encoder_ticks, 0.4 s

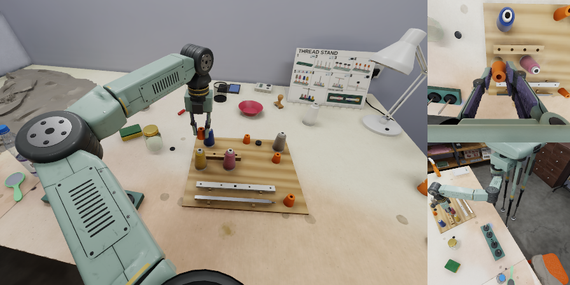R joints -42 104 84 90 76 96 -38, 767 -46 921, 0 0 -100, -21 -98 0, 28. Torso joints 609. Base. Camera 238 -12 1345, 73 -11 -67, -15 -99 0
1574,3235,3001,3071,2909,3138,1618,28,609,0,0,2048

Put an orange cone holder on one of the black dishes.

1428,3226,2985,3105,2913,3150,1726,0,609,0,0,2048
